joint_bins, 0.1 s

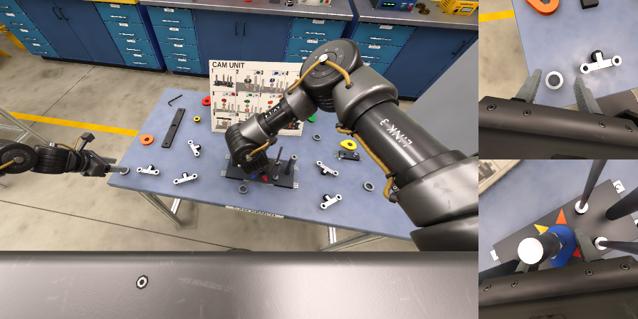R joints 91 -9 -131 101 -72 -27 50, 497 -86 903, 45 -23 -86, -45 -89 0, 55. L joints 58 76 -88 100 -32 -3 -108, 488 472 908, 43 -29 -86, -57 -82 -1, 56. Torso joints 841. Base. Head 0 57. Camera 120 1 1523, 54 0 -84, 0 -100 0

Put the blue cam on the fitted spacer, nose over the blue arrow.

128 128 128 128 128 128 128 100 126 126 127 125 130 129 127 129 128 128 128 128 128 128
